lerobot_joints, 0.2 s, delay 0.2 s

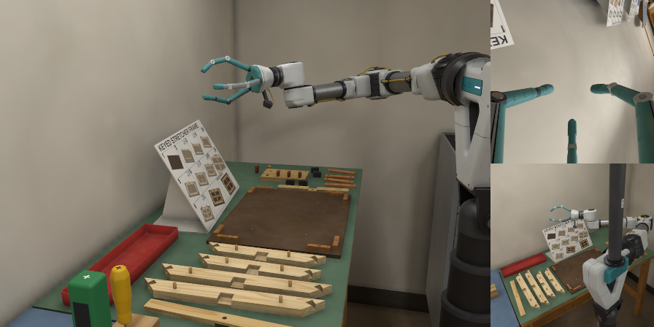R joints 68 72 -73 114 2 -1 46, 686 -176 434, 76 64 -3, -34 43 84, 70, tips 0 -42 200, 36 21 200, -36 21 200. Torso joints 414. Base. Camera 446 1044 556, 11 -96 -27, -99 -11 -2
{"j1.pos": 68.0, "j2.pos": 71.9, "j3.pos": -73.0, "j4.pos": 114.2, "j5.pos": 2.1, "j6.pos": -1.2, "j7.pos": 46.2, "grip.pos": 40, "thumb_x.pos": 0.0, "thumb_y.pos": -41.6, "thumb_z.pos": 199.8, "index_x.pos": 35.5, "index_y.pos": 20.5, "index_z.pos": 199.7, "middle_x.pos": -35.6, "middle_y.pos": 20.5, "middle_z.pos": 199.7, "t1.pos": 413.6, "forward.pos": 0.0, "left.pos": 0.0, "turn_left.pos": 0.0}

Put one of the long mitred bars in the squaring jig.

{"j1.pos": 80.1, "j2.pos": 59.2, "j3.pos": -90.3, "j4.pos": 105.7, "j5.pos": -22.0, "j6.pos": 24.0, "j7.pos": 73.2, "grip.pos": 40, "thumb_x.pos": 0.0, "thumb_y.pos": -41.8, "thumb_z.pos": 200.1, "index_x.pos": 35.6, "index_y.pos": 21.1, "index_z.pos": 199.8, "middle_x.pos": -35.6, "middle_y.pos": 21.2, "middle_z.pos": 199.8, "t1.pos": 413.7, "forward.pos": 0.1, "left.pos": -0.2, "turn_left.pos": 0.0}
